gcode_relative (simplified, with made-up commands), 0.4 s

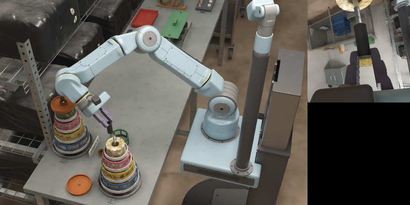R 418 348 328, -74 20 -64, -26 -96 1, 19. Base. Camera -85 1289 1382, 24 -70 -68, -95 -30 -3

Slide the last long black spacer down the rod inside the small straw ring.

G91 G1 X-12.9 Y4.2 Z-8.3 A0.0 B0.0 C0.0 S9.1
